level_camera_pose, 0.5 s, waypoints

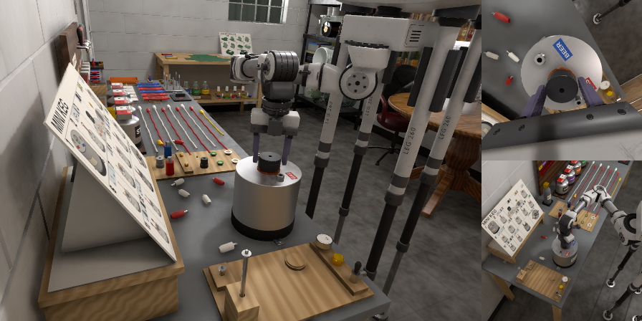R 98 327 704, 0 100 -1, 100 0 -5, 62. Base. Camera 518, 3 43 90, 100 -7 0
R524582426500600499600500495062 B500500500

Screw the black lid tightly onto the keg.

R524582426500600499600500491050
